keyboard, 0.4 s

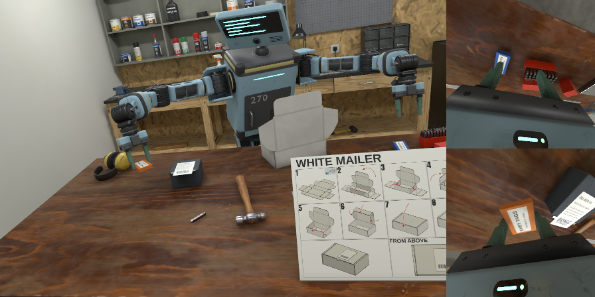R -403 502 1228, 16 96 -21, 83 -2 55, 55. L 712 506 1378, -2 96 -26, 100 0 -9, 70. Base. Camera 633, -6 37 93, 99 15 0

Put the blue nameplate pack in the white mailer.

R> x9 B -3 21 -7.6
